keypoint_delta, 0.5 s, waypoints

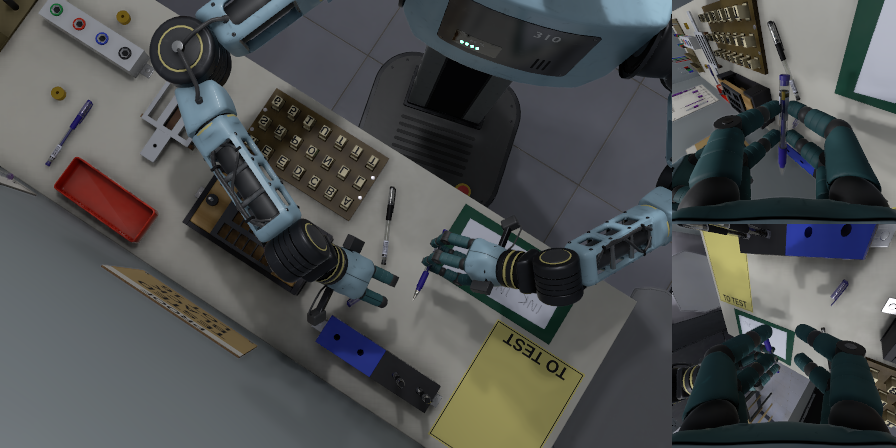R 58 1020 17, 53 83 -19, -73 56 39, 23, tips 18 -20 131, 19 20 131, -19 20 131, -19 -20 131. L 164 1073 68, -70 69 18, 56 69 -45, 3, tips 19 9 131, 19 -10 131, -19 -10 130, -19 9 130. Base. Camera 1186, -1 99 11, 100 1 0

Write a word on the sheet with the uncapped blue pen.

R521573445418557568428513590i500500500m500500500r500500500 L514507493500499496502511455t500476486i500534476m500535476r500469479 B500500500
